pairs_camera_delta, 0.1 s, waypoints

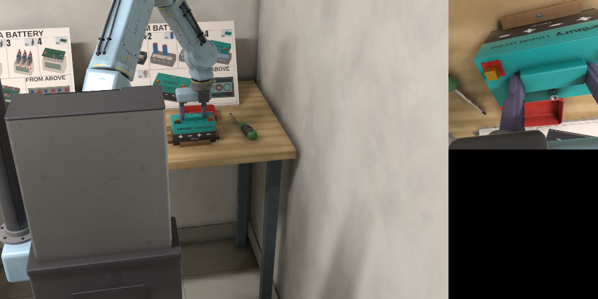R -70 -111 1670, -1 86 51, -98 10 -18, 55. Camera 835, 1 -86 -50

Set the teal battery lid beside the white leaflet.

position x=+0 y=-9 z=-6 rotation rx=+0.0 ry=-0.1 rz=+0.0 grip=-16
